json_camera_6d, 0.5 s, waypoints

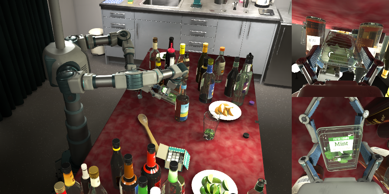R 127 -29 1734, -32 57 76, 33 -68 65, 92. L 105 -20 1748, 89 45 1, 22 -46 86, 95. Camera 1963, 0 -82 -57
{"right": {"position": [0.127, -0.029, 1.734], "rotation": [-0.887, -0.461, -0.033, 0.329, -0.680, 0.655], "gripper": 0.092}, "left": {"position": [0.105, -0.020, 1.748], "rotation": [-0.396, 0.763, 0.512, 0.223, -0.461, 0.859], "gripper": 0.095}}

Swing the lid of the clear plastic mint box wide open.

{"right": {"position": [0.137, -0.030, 1.727], "rotation": [-0.897, -0.440, -0.032, 0.328, -0.712, 0.621], "gripper": 0.079}, "left": {"position": [0.096, -0.016, 1.751], "rotation": [-0.413, 0.770, 0.485, 0.235, -0.424, 0.874], "gripper": 0.086}}
